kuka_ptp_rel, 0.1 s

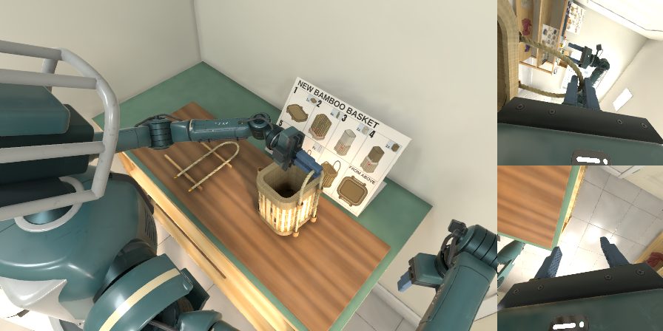R joints 101 69 -97 73 -87 94 -31, 477 -511 233, 1 1 -100, 58 -82 0, 73. L joints 62 6 -60 64 -46 46 -160, 524 -178 291, -7 -100 -1, 13 -1 99, 10. Torso joints 420. Base. Camera 75 -399 901, 43 45 -78, 72 -70 0

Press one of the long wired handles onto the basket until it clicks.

L: PTP_REL {A1 -0.34, A2 0.03, A3 0.02, A4 0.02, A5 -0.04, A6 0.02, A7 -0.29}
L: GRIP(0.3)
